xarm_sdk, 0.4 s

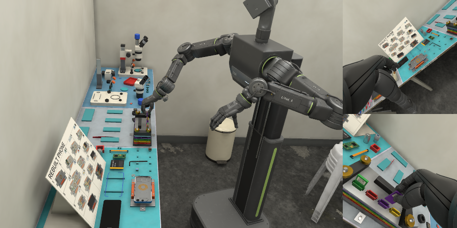R 522 -270 135, 4 -1 -100, 96 -28 4, 0, tips 12 34 103, 20 44 105, 6 44 105, -9 36 47, -18 35 43. L 387 323 387, 0 0 -100, -97 25 0, 81, tips 13 10 103, 18 -89 104, 3 -90 105, -11 -90 102, -24 -88 86. Base. Camera 991 1235 1016, -33 -81 -48, -94 34 7
right.set_servo_cartesian([521.9, -269.8, 135.3, 177.8, -0.2, 73.9])
right.set_gripper_position(0)
right.move_thumb(12.4, 33.8, 103.4)
right.move_index(20.1, 43.6, 105.4)
right.move_middle(5.7, 44.2, 105.2)
right.move_ring(-9.0, 35.8, 46.8)
right.move_little(-18.5, 35.2, 42.9)
left.set_servo_cartesian([386.6, 322.7, 386.9, 179.9, 0.0, -104.8])
left.set_gripper_position(850)
left.move_thumb(12.6, 10.3, 103.3)
left.move_index(17.7, -89.1, 104.2)
left.move_middle(3.3, -89.6, 105.2)
left.move_ring(-10.5, -90.1, 102.1)
left.move_little(-23.6, -87.9, 85.7)
base.move(0.0, 0.0, 0.0)

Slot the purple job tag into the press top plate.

right.set_servo_cartesian([517.0, -267.4, 130.6, 174.1, 1.2, 72.5])
right.move_thumb(17.5, 65.7, 84.4)
right.move_index(14.6, 25.2, 95.2)
right.move_middle(3.1, 26.2, 93.2)
right.move_ring(-9.1, 36.0, 46.5)
right.move_little(-18.2, 35.2, 42.9)
left.set_servo_cartesian([386.4, 322.6, 387.0, 179.9, -0.1, -104.8])
